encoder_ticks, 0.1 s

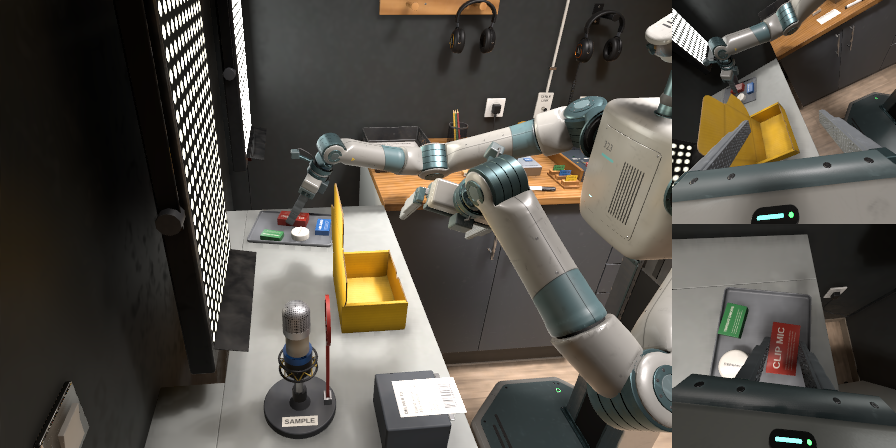R joints 58 29 -36 65 -147 83 29, 854 -395 29, 45 -12 -89, -26 -97 0, 51. L joints 65 40 -37 112 -78 86 -41, 566 99 278, 5 -73 -68, -95 19 -27, 128. Torso joints 746. Base. Camera 853 892 754, -9 -86 -51, -100 10 1
2712,2376,1643,2787,380,2996,2382,51,2790,2498,1630,3321,1155,3029,1583,128,746,0,0,2048

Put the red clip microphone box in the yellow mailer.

2712,2377,1643,2791,381,2999,2384,48,2790,2499,1630,3321,1155,3029,1583,128,746,0,0,2048
